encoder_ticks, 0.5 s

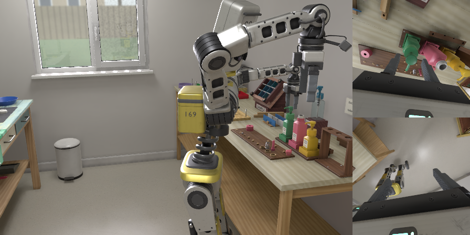R joints 9 136 17 97 141 -105 17, 302 -354 1331, 0 0 -100, 0 -100 0, 110. L joints 87 79 -78 74 -93 99 -156, 411 553 1066, 0 0 -100, 48 -88 0, 56. Torso joints 477. Base. Camera 105 -1325 1534, -18 94 -28, 98 18 -1
2145,3598,2241,3147,3650,854,2247,110,3038,2943,1165,2893,990,3172,275,56,477,0,0,2048

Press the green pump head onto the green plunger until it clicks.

2145,3598,2241,3147,3650,854,2247,110,3070,2868,1199,2959,995,3241,415,56,477,0,0,2048
